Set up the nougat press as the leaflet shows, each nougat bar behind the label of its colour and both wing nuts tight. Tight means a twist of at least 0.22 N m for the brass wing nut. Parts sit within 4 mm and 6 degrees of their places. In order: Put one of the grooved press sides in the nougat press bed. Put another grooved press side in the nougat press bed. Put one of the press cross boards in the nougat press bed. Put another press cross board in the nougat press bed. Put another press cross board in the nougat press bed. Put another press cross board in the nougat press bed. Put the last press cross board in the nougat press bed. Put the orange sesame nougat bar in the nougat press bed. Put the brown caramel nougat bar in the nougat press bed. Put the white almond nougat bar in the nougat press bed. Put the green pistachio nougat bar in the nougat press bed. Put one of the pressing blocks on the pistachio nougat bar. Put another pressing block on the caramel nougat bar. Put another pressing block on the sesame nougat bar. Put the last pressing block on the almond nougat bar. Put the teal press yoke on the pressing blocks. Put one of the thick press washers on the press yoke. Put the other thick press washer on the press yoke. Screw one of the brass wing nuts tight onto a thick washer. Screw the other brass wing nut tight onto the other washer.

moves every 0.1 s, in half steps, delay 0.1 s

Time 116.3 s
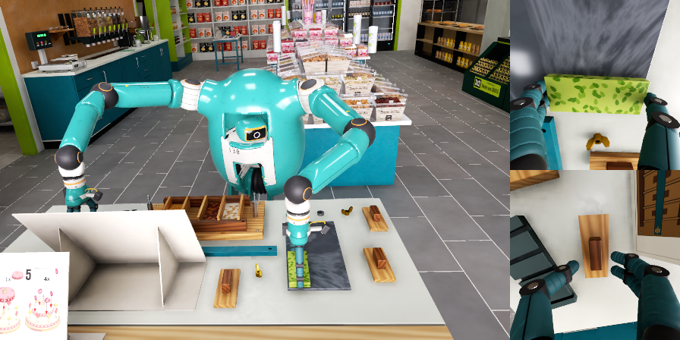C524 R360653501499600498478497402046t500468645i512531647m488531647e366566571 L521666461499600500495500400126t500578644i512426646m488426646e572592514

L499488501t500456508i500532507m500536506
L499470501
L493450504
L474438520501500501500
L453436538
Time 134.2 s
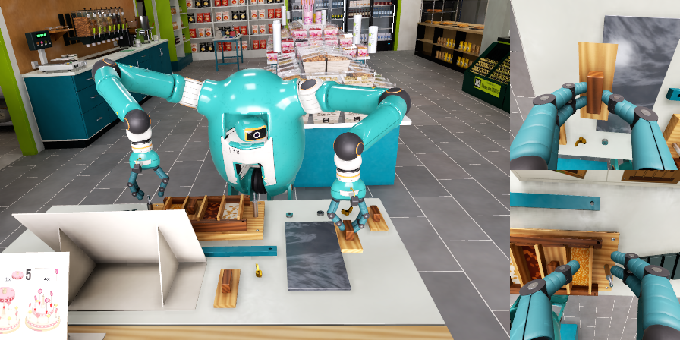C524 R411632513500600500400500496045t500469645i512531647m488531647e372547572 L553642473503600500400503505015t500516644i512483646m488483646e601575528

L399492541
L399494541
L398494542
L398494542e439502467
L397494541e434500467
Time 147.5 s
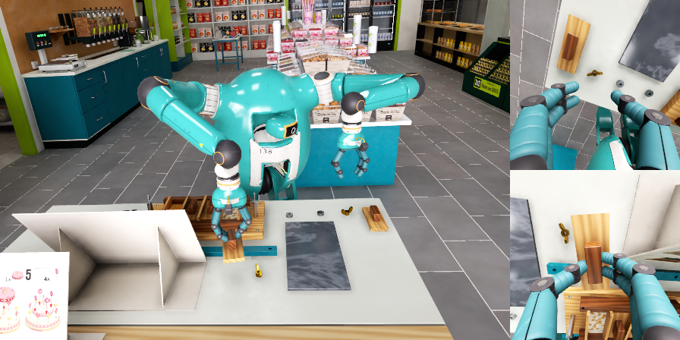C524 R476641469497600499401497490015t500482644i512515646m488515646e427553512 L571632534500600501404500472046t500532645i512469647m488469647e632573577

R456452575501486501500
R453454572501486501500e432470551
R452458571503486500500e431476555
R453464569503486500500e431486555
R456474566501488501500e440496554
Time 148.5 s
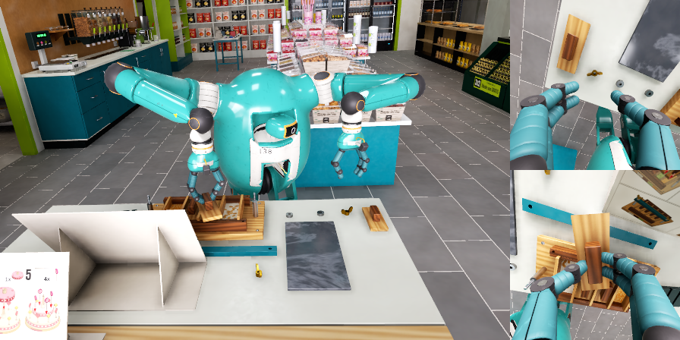C524 R458629497498600499404497472015t500482644i512515646m488515646e398545532 L571632534500600501404500472046t500532645i512469647m488469647e632573578

hold
R500500500 B500500499
B497500490
B493501475
B489503459
B486504446
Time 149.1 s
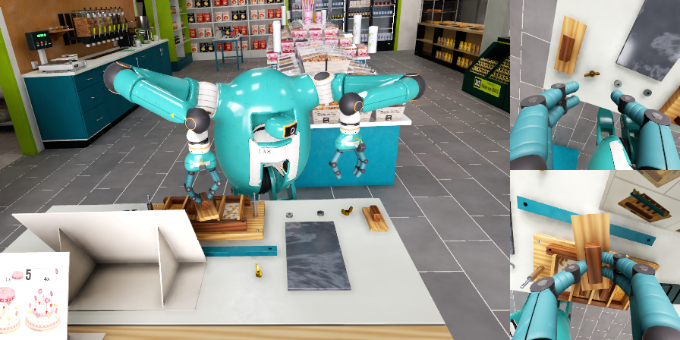C524 R454629500497600499403497475015t500482644i512515646m488515646e395545537 L568632533500600501403500475046t500532645i512469647m488469647e630573574

B483504438
B482504435
B484504438
B486503448
B490502461
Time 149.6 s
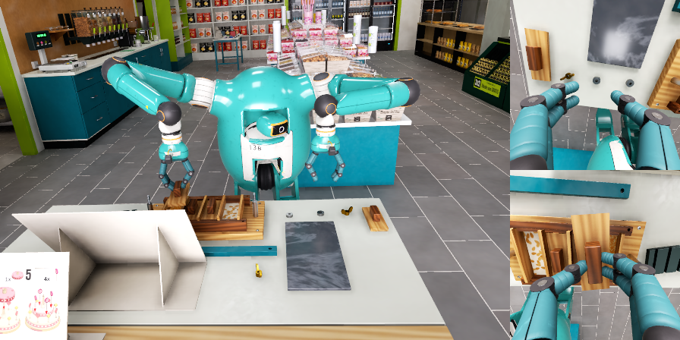C524 R429629524497600499400497498015t500482644i512515646m488515646e380545573 L548631530501600501400501498046t500532645i512469647m488469647e618573555

B494501476
hold
hold
hold
hold
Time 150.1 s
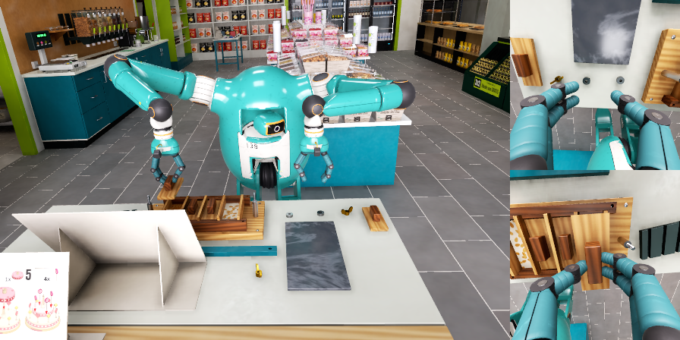C524 R422629533497600500400497506015t500482644i512515646m488515646e377545586 L541631529501600501400501506046t500532645i512469647m488469647e613573550

hold
R500514500 L524506499
R500530500 L551516495
R501542501 L575522493501500499500
R501546501 L591526492500500497500
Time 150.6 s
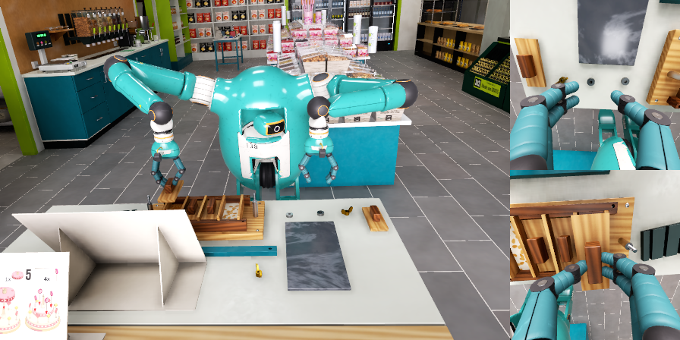C524 R422632533497600500400497506015t500482644i512515646m488515646e378546585 L546633529500600501400500506046t500532645i512469647m488469647e617573553

R501540501 L599530492
R501528501 L600530490499500499500
R500514500 L600532490500500497500
L600534490
R500500500 L596536492500500497500
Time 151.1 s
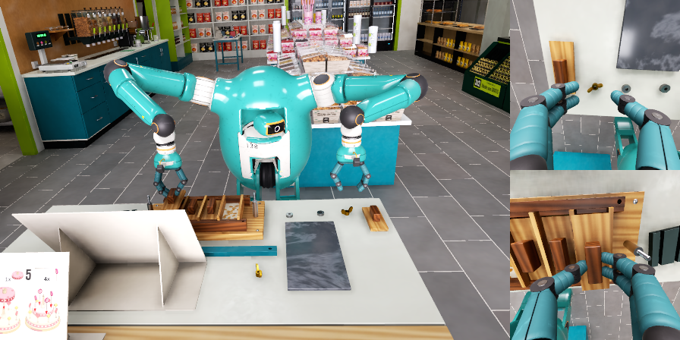C524 R422642533497600500400497506015t500482644i512515646m488515646e378549581 L573641526502600501400502506046t500532645i512469647m488469647e631572570

L586538493
L558540496
L530536499499502499500
L511522500e500500500
hold
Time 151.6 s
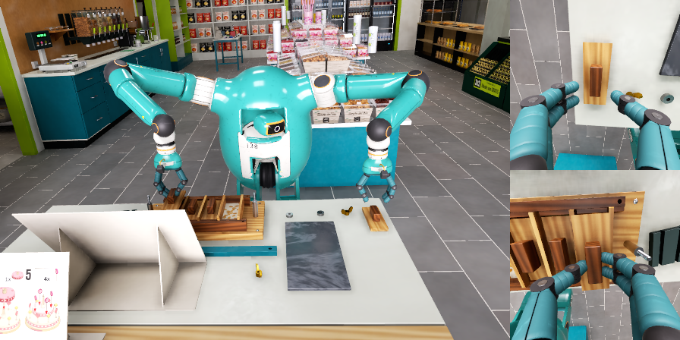C524 R422642533497600500400497506015t500482644i512515646m488515646e378549581 L592651525503600500400503506046t500532645i512469647m488469647e636572579

hold
hold
hold
R500506500499500501500
R499510499499500504500
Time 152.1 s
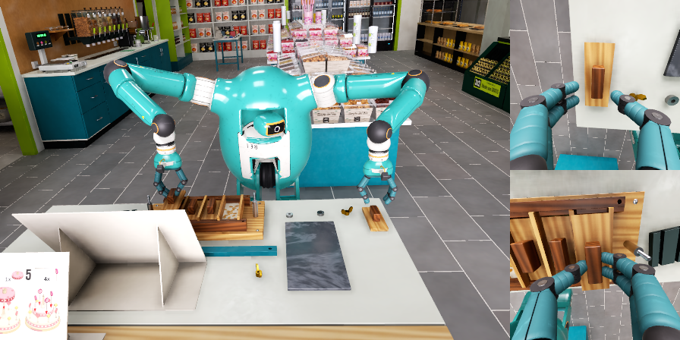C524 R422642533497600500400497506015t500482644i512515646m488515646e378549581 L592652525504600500400504506046t500532645i512469647m488469647e636571579

R500510497499502504500
R500510497
R500510500
R499510501e506496494
R500512500e503500494
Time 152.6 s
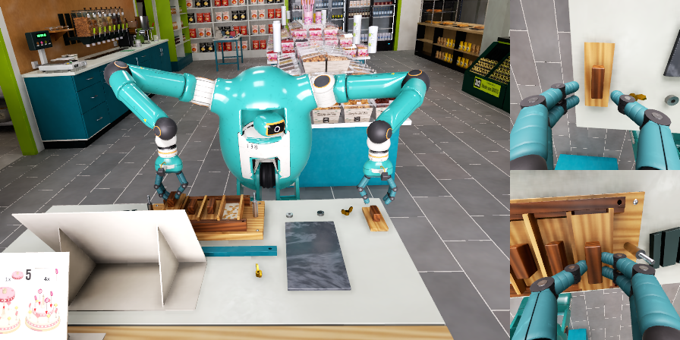C524 R422644532495600499400495507015t500482644i512515646m488515646e379550580 L592652525504600500400504506046t500532645i512469647m488469647e636571579

R501510499e501502496
R500512500
R500508500
R500514503
R500510500
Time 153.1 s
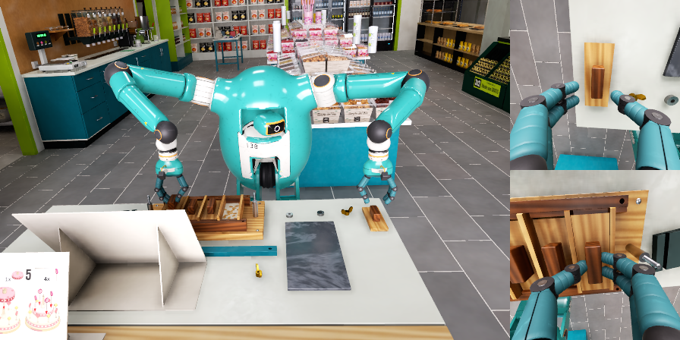C524 R422648533495600499400495507015t500482644i512515646m488515646e380550578 L592652525504600500400504506046t500532645i512469647m488469647e636571579

R500510500
R500510500
R500510500
R500510500
R500510500
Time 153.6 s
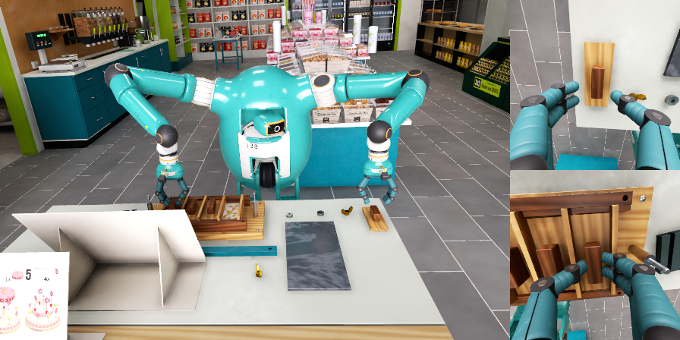C524 R422651533495600499400495507015t500482644i512515646m488515646e380552577 L592652525504600500400504506046t500532645i512469647m488469647e636571579

R500508500
R500504500
hold
hold
R500498500t500518493i500484494m500486495 L496512496501498499500t500495500i500505500m500505500
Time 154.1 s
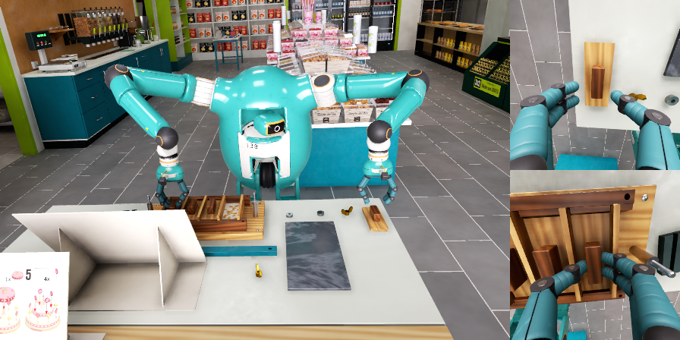C524 R422652533495600499400495507015t500482644i512515646m488515646e380552576 L592652525504600500400504506046t500532645i512469647m488469647e636571579

R500492500t500502500i500498500m500498500 L493524493
R500484500t500499500i500501500m500501500 L494532494t500495500i500506500m500505500
R500478500500498500500t500498500i500502500m500502500 L497534497t500496500i500506500m500505500
R501474499500490500500t500497499i500503499m500503499 L500530500t500496500i500506500m500505500
R504472496500478500500t500494499i500509499m500508499 L500524500t500496500i500506500m500505500
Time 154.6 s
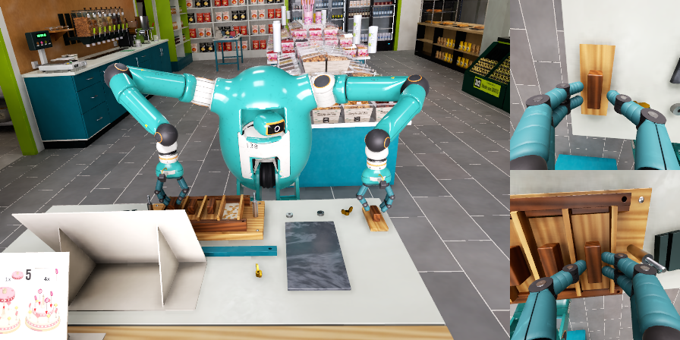C524 R422649533495600499400495506020t500479645i512517647m488517646e379551578 L591659524504600501400504505034t500526645i512475647m488475647e635575576

R507478490500462500500t500494500i500509500m500508500 L500512500t500496500i500506500m500505500
R513484484500450500500t500496501e507492493 Lt500496500i500506500m500505500
R517488480499442501500m500503501e513488487 L500500500t500496500i500506500m500505500
R518492479499440501500 Lt500496500i500500499m500505500
R518494476500440500500 Lt500501500m500505500
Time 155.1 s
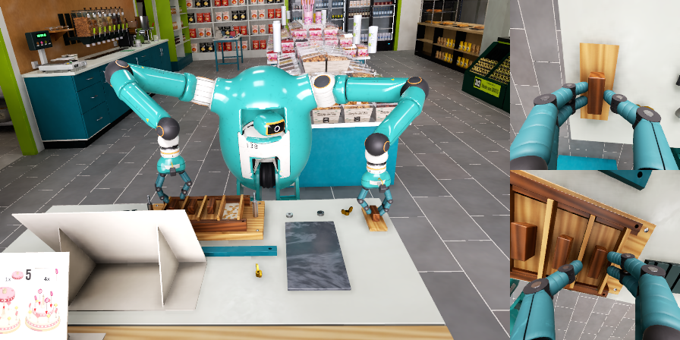C524 R426643529496600495407494463035t500473645i512526647m488525646e381549577 L591662524504600501400504505020t500520645i512484647m488483647e634577576

R518500479501440501500 Lt500494498i500507498m500504498
R518496476499440501500 Lt500481492i500517494m500514494
R517498477499442501500 L500498500t500470484i500525489m500522489
R517498477499442501500 L500494500t500467482i500526488m500525488
R518500479500440500500e514496483 L499486499
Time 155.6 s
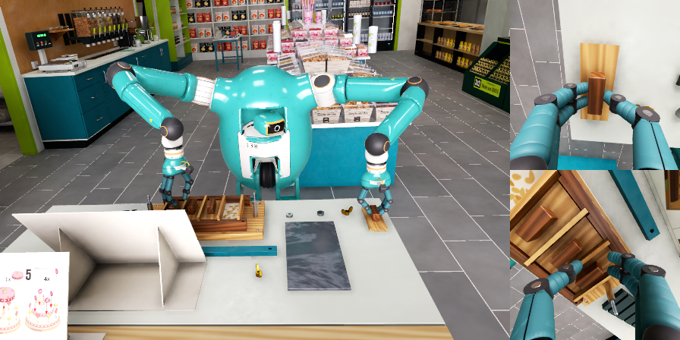C524 R430643523497600493437493422036t500473646i512526647m488526647e384550573 L591662524504600501400504505016t500518645i512485646m488485646e634576576

R520500477500438500500e516496482 L494470497
R518498476499440501500 L483454494
R518498476499440501500 L456448481
R517502477499440501500 L429454471
R517504477500440503500 L412462469
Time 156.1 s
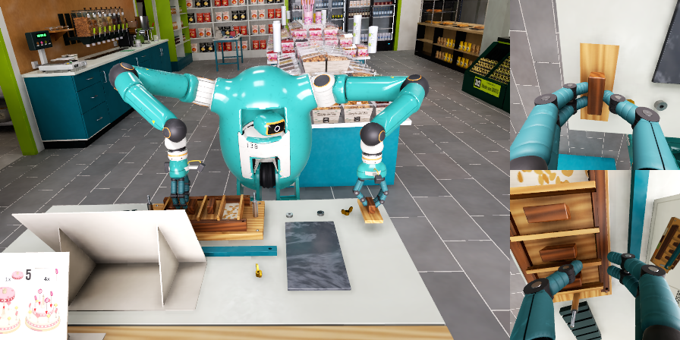C524 R436642516501600492496492400036t500473646i512526647m488526647e387550568 L584652521504600500400504505015t500518645i512485646m488485646e633574574

R518500476500440503500 L407468471
R520500477499440501500 L402470481e448506433
R520502477499440501500e516506482 L401470491e445500439
R517502477499440501500e518502482 L401468500
R518500476499440501500e516508482 L402468504
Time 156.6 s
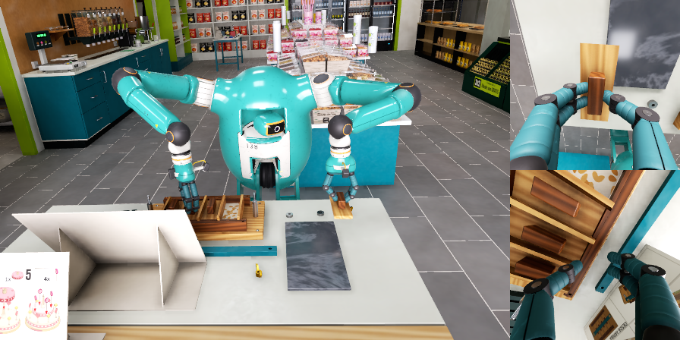C524 R441643510503600492551491414036t500473646i512526647m488526647e391553563 L558643516504600501400504506015t500518645i512485646m488485646e620577556

R518504479500440503500e514514480 L402472510
R518504476500440503500e516514482 L401468511
R518502476499440501500e518512482 L401466514
R520504477499440501500 L401470519t500469483i500527487
R518506479500440503500 L404472519
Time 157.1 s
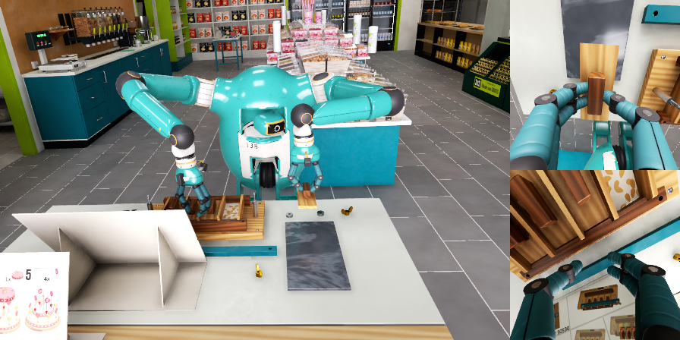C524 R446643504506600493587492451036t500473646i512526647m488526647e395556558 L534634518504600501400504506015t500518645i512485646m488485646e602576542

R518502476500440503500 L402468518
R517504477500440503500 L402468518
R520506477499440501500e523512480 L402470518
R517508477497440503500 L402470518499498501500
R517508477499440504500 L401472519
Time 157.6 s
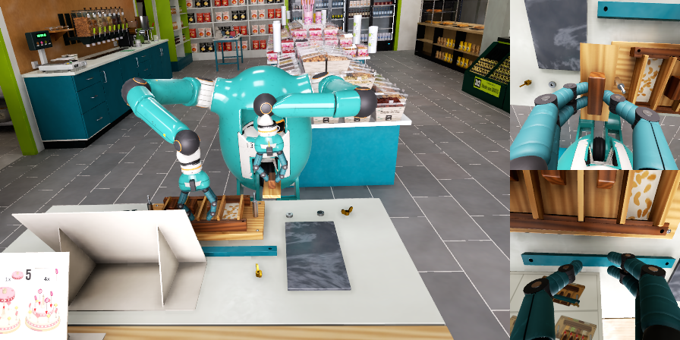C524 R451645498506600497600494505036t500473646i512526647m488526647e401560552 L507626523505600501400505506015t500518645i512485646m488485646e578573533

R518508479500440503500 L401480519
R518510479500440503500 L401494519
R517512477497440503500e527514482 L405516518
R517514480497440503500 L415538517
R517514480499440504500 L436562513499502501500
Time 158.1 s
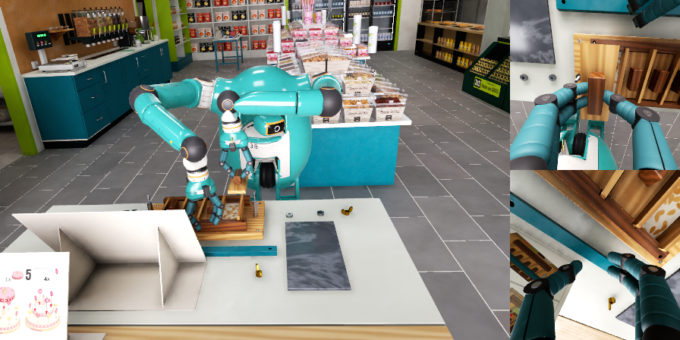C524 R456648492505600498581497559036t500473646i512526647m488526647e408566547 L480624528505600501400505505015t500518645i512485646m488485646e551571533

R516518482499440504500 L462576507
R514520483500440503500 L483568503
R511524486500440503500e523518489 L496548501
R510524490499444504500 L500524500
R506526494499448504500 L500508500
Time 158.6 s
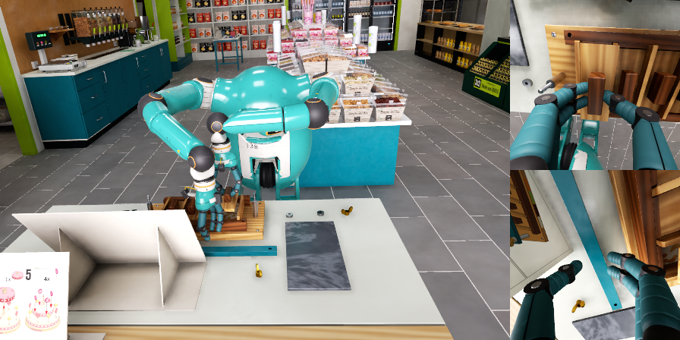C524 R460653487502600499531500595036t500473646i512526647m488526647e415571543 L470641530504600501400504505015t500518645i512485646m488485646e542580534

R503526497499460501500
R501524499499476501500
R500516500
R500506500500498500500
hold
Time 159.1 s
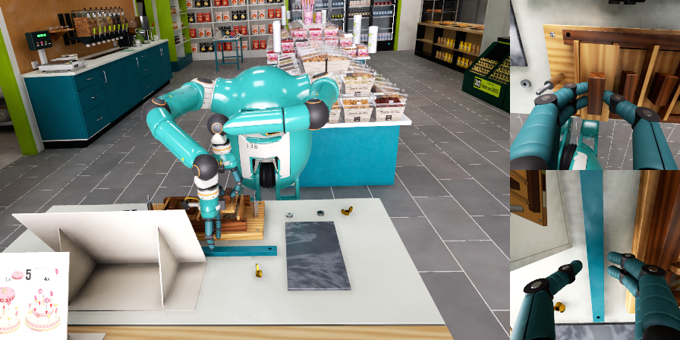C524 R461659486500600499506501600036t500473646i512526647m488526647e417576542 L470642530504600501400504505015t500518645i512485646m488485646e542581534

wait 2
L503502503501498499500
L506506503500498497500
L506508503500498497500
L506508503
L503510503
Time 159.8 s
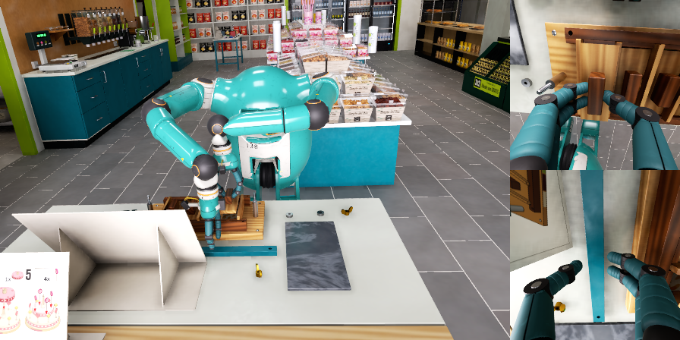C524 R461659486500600499506501600036t500473646i512526647m488526647e417576542 L470643531505600501400505504015t500518645i512485646m488485646e542581534

L501512501
L500512500
L500510500
L500510500
L500510500t500470483i500528486m500524489
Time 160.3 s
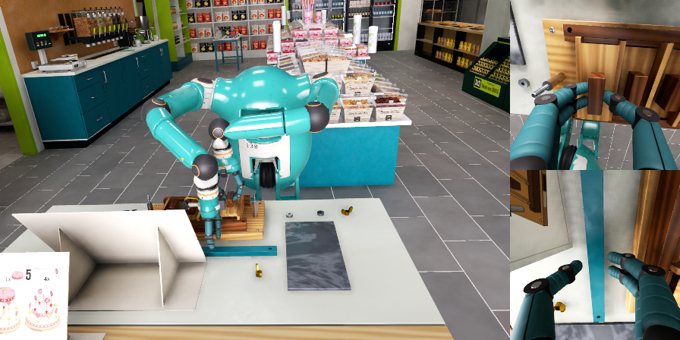C524 R461659486500600499506501600036t500473646i512526647m488526647e417576542 L471646531506600501400506504015t500518645i512485646m488485646e542583534

L500510500
L500510500
L500512500
L500512500
L500510500
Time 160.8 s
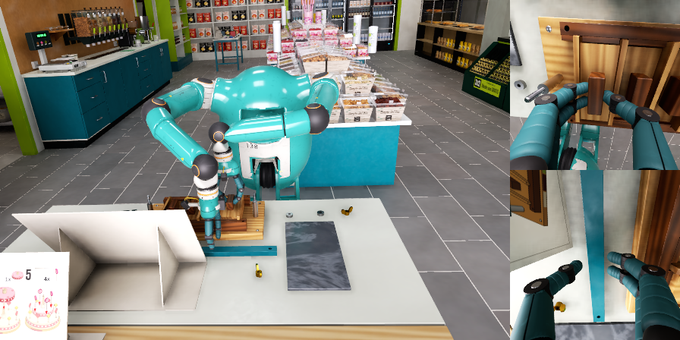C524 R461659486500600499506501600036t500473646i512526647m488526647e417576542 L471649531506600501400505504015t500518644i512485646m488485646e542585534

L500510500
L500510500
L500510500
L500506500
hold
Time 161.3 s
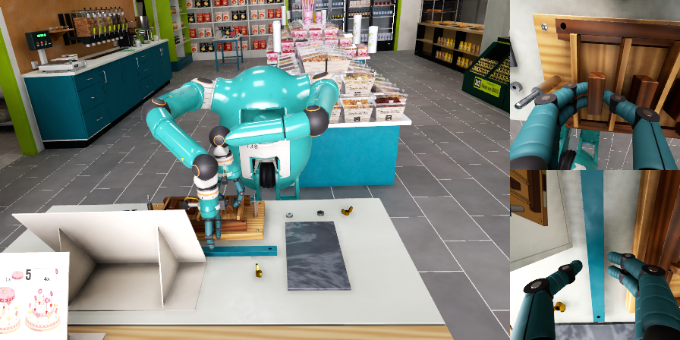C524 R461659486500600499506501600036t500473646i512526647m488526647e417576542 L471652531506600501400505504015t500518644i512485646m488485646e542587535

L500502500
hold
Rt500497500i500503500m500503500 Lt500475488i500523489m500520492
Rt500491500i500509500m500509500 L500498500t500490497i500509497m500508498
L500492500t500501500i500499500m500499500
L500484500t500502500i500498500m500498500
L500476500t500502500i500497500m500497500
L503462500500502500500t500503500i500497500m500496500
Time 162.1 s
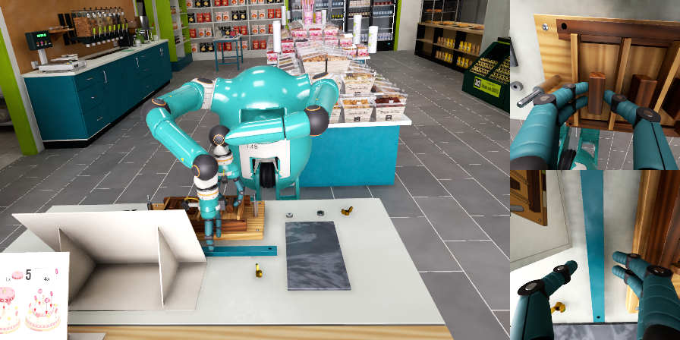C524 R461659486500600499506501600052t500465646i512534647m488534647e417576542 L471651531506600501400505504020t500520645i512483647m488483647e542586534

L510448499500506500500t500506500i500492500m500492500
L535438499500512500500
L564434499501518501500i500494500
R501500501 L588444497503522503500
L600460496503522500500
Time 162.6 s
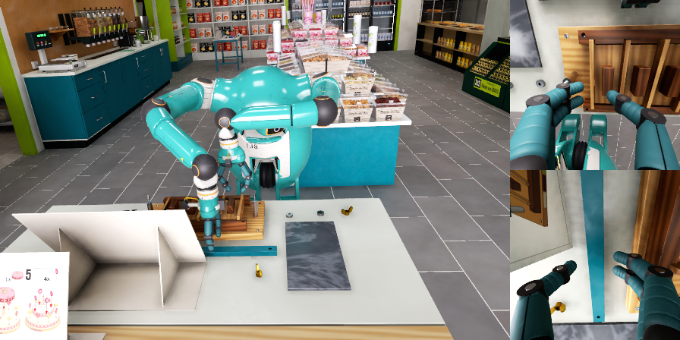C524 R461659486500600499506501600053t500464646i512535647m488534647e417576542 L479636531505600500401505513034t500526645i512475647m488475647e551577532

L606472496503520500500
L607482498503520500500
L609488496501522501500
L610490498503522503500
L610492498503520503500
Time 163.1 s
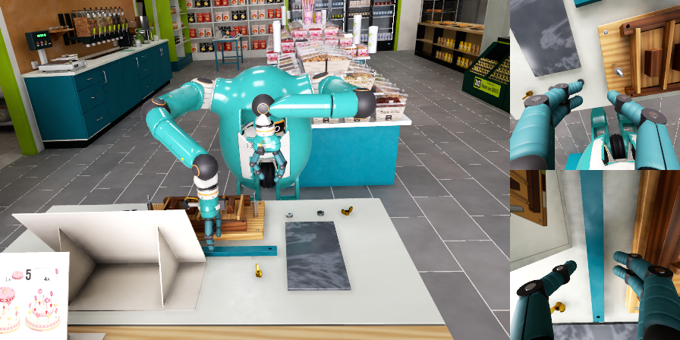C524 R461659486500600499506501600053t500464646i512535647m488534647e417576542 L508628530503600500406503533035t500527645i512474647m488474647e581574534

L610494498501520501500
L606498496501520499500
L600504496503520500500
L574516497501514501500
L542526500500508500500
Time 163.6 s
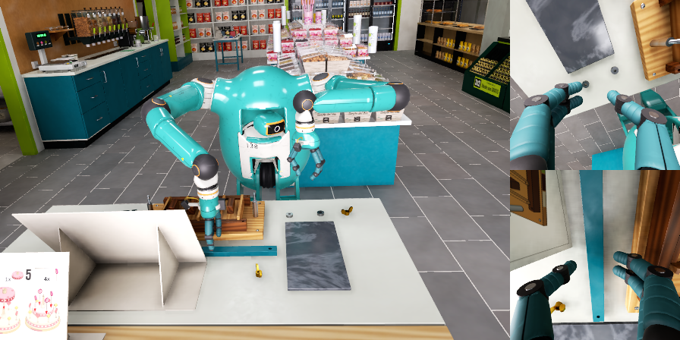C524 R461659486500600499506501600053t500464646i512535647m488534647e417576542 L535627530501600501413501549035t500527645i512474647m488474647e609573547

L516520499
hold
L500502500
hold
Lt500501500m500499500
Lt500506503i500494502m500494502
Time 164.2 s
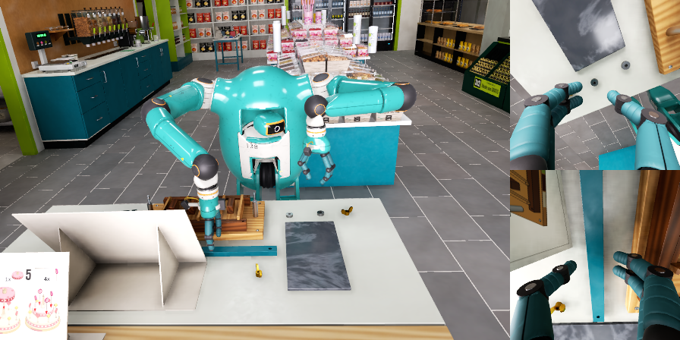C524 R461659486500600499506501600053t500464646i512535647m488534647e417576542 L543631529501600501416500554035t500527645i512474647m488474647e614575550

Lt500521505i500480504m500479504
Lt500534503i500464502m500464502
Lt500538498i500462498m500462498
Li500472496m500472496
Lt500515496
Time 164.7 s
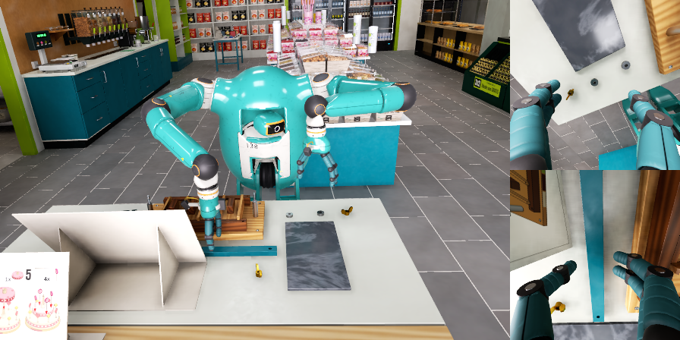C524 R461659486500600499506501600053t500464646i512535647m488534647e417576542 L543631529501600501416500554102t500560649i512441650m488441650e614575550

hold
hold
hold
R500512500t500503500i500497500m500497500 L494480506t500497500i500503500m500503500
R499524499501500499500t500505500i500495500m500495500 L490464516t500488500i500511500m500511500e494474497
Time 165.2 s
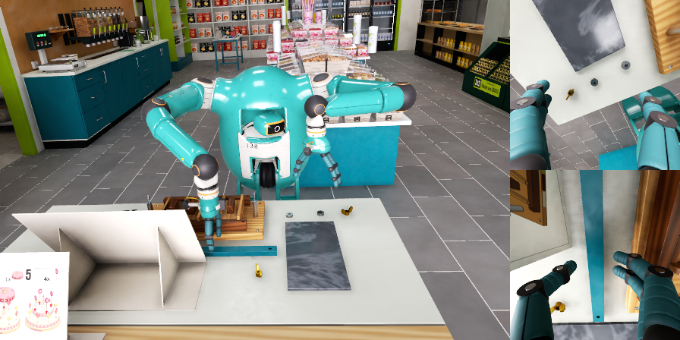C524 R461659486500600499506501600053t500464646i512534647m488534647e417576542 L543631530501600501416500554126t500575645i512427647m488427647e614575550

R499532499503500500500t500505500i500495500m500495500 L480468540t500488500i500511500m500511500
R500534500t500505500i500495500m500495500 L477486556t500490499i500510499m500510499
R501528501t500505500i500495500m500495500 L510510538t500493499i500510499m500510499
R500520500t500505500i500495500m500495500 L547536510501502501500t500495500i500511500m500510500
R500510500t500505500i500495500m500495500 L548566497t500495500i500512500m500511500
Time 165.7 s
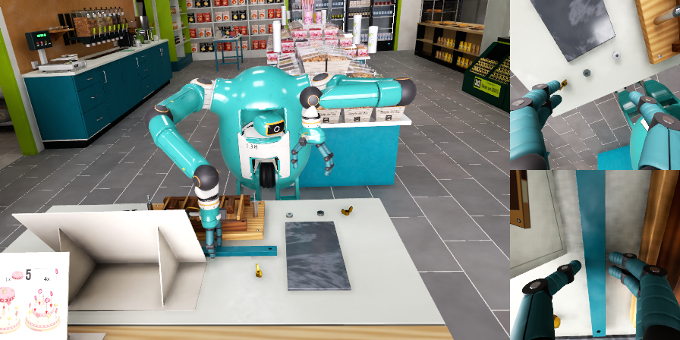C524 R461667486500600500506500600038t500472646i512527647m488527647e419581541 L542628539501600501416501554097t500559645i512444647m488444647e614571550

R500504500t500505500i500495500m500495500 L530586496t500494500i500512497m500512498
Rt500505500i500495500m500495500 L513594499t500492500i500512493m500511495
Rt500505500i500495500m500495500 L506594500t500492500i500513486m500513488
Rt500501500i500499500m500499500 L506590500499500499500t500491498i500512487m500513486
Rt500513496i500490497m500490497 L503582500t500491495i500511492m500511490e494538500
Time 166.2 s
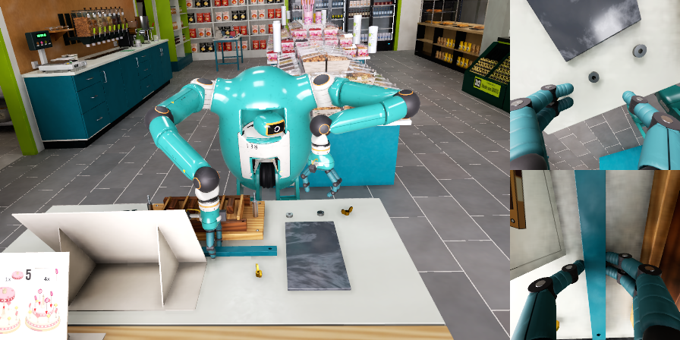C524 R461668486500600500506500600027t500478646i512522647m488522647e419582541 L548652538501600502416500554067t500548645i512465636m488464638e620583555

Rt500525488i500480492m500480492 L500564500t500491491i500503497m500504495
Rt500533481i500473488m500473488 L500544500t500489488i500504499m500502499
R500494500t500532482 L501524501t500489489m500503499
R500484500i500473488m500473488 Lt500491493m500503500
R501464501m500472488e493472501 Lt500496500i500502499m500502499
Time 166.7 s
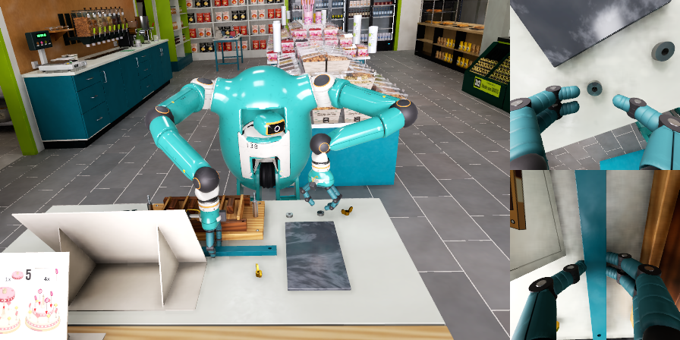C524 R461668486500600500506500600023t500480645i512521646m488521646e419582542 L548665538501600501416500554041t500531631i512473631m488472631e619590556

R500446506e487460504 Lt500497502i500508497m500507497
R496426518e473450510 Lt500502500i500501500m500501500
R491416537e460442520 Lt500499498i500498501m500499501
R487420558e448440530
R484430572e443444537
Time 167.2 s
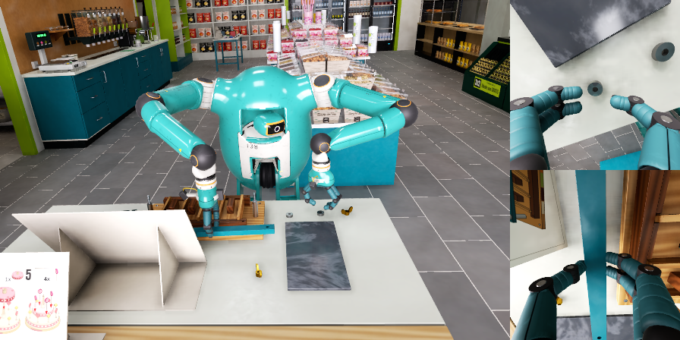C524 R460651492500600499506500600023t500480645i512521646m488521646e413571544 L548664538501600501416500554036t500528630i512475630m488475630e619590556

R481444583e442452541
R481450586501500499500e443456545
R480456590e445462549
R480462590e450468549
R478466589e455472551
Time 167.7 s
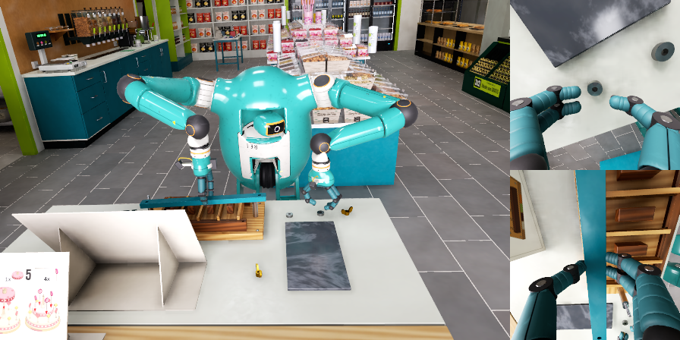C524 R454637515501600499506501600023t500480645i512521646m488521646e396558556 L548664538501600501416500554036t500528629i512474631m488474630e619591556

R481480583e460482545
R488496557e477492528
R493516533
R497512511
hold
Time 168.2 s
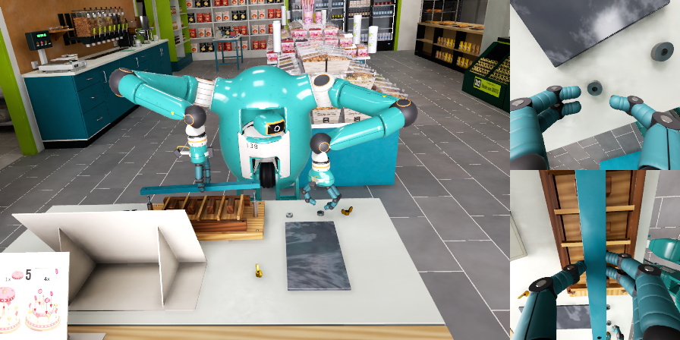C524 R450636531501600500506500600023t500481645i512521646m488521646e387554566 L548664538501600501416500554036t500528629i512474631m488474630e619590556

R501498499
hold
hold
hold
R500498500506500503500
R500500500507500504500
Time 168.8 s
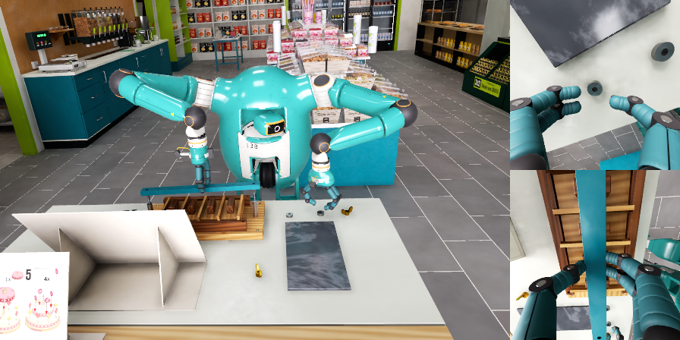C524 R450636531501600500506500600023t500480645i512521646m488521646e387555566 L548664538501600501416500554036t500528629i512474631m488474630e619590556

R500502500507500504500
R499502499507500504500
hold
hold
hold
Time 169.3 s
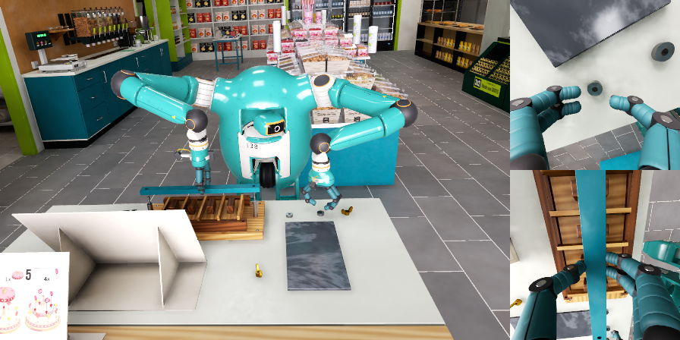C524 R450637531498600506506494600023t500480645i512521646m488521646e390555563 L548664538501600501416500554036t500528629i512474631m488474630e619590556

R500498500501500501500
R500504500
R501508501503498500500
R500508500
R500508500501500501500
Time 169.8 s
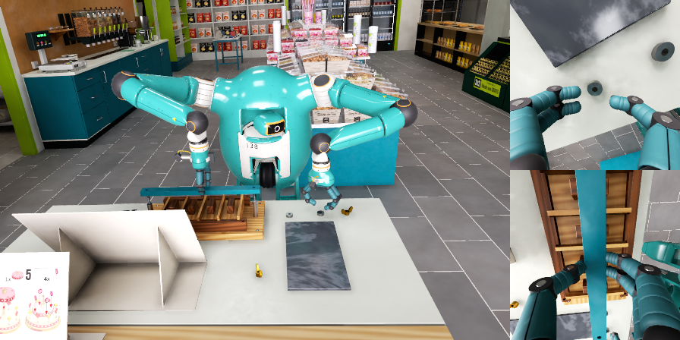C524 R450639531498600508505492600023t500480645i512521646m488521646e390556562 L548665538501600501416500554036t500528629i512474631m488474630e619590556

R500508500
R500508500
R500508500
R501508501
R501508501
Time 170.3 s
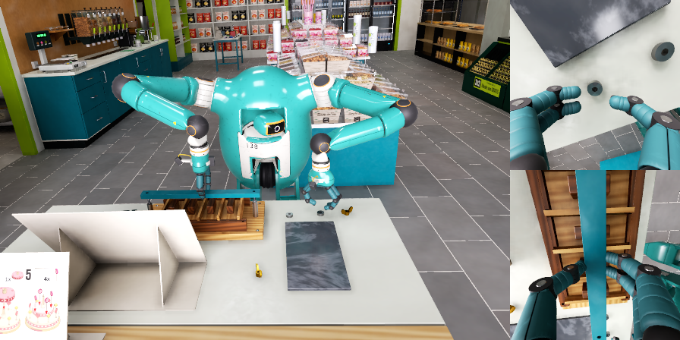C524 R450642531497600508505492600023t500480645i512521646m488521646e390558561 L548664538501600501416500554036t500528629i512474631m488474630e619590556

R500508500
R500508500
R500508500
R500508500
R500508500
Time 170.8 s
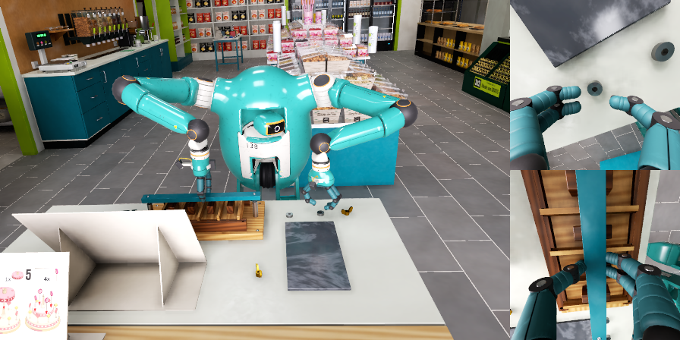C524 R450645531497600508505492600023t500480645i512521646m488521646e391559560 L548664538501600501416500554036t500528629i512474631m488474630e619590556

R500508500
R500508500
R501508501
R501504501
hold
